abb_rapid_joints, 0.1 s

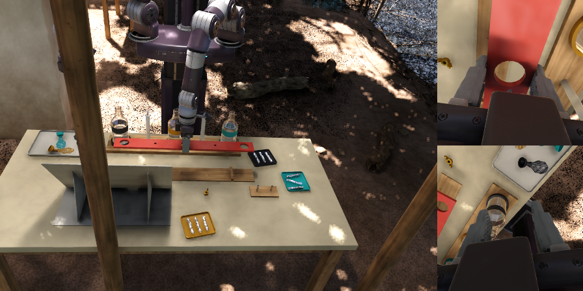R joints 43 13 44 91 1 32 -1, 325 -436 330, 0 1 -100, -69 -73 -1, 55. L joints -26 61 24 78 0 16 -64, 435 6 141, 1 -1 -100, -100 0 -1, 57. Torso joints 873. Base. Camera 1591 -37 1071, -77 12 -62, 8 99 10
T_ROB_R: MoveAbsJ [43.4,13.0,44.3,90.8,0.9,31.9,-0.8], vmax, fine, tool0;
T_ROB_R: g_MoveTo 54.7;
T_ROB_L: MoveAbsJ [-26.0,60.6,24.1,78.3,0.2,16.1,-64.0], vmax, fine, tool0;
T_ROB_L: g_MoveTo 57.4;
Set_torso [872.6];
Set_base [0.0,0.0,0.0];

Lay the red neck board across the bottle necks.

T_ROB_R: MoveAbsJ [43.4,13.0,44.4,90.9,0.9,31.8,-0.8], vmax, fine, tool0;
T_ROB_L: MoveAbsJ [-29.1,51.5,25.7,86.3,-0.1,16.2,-60.6], vmax, fine, tool0;
T_ROB_L: g_MoveTo 47.4;
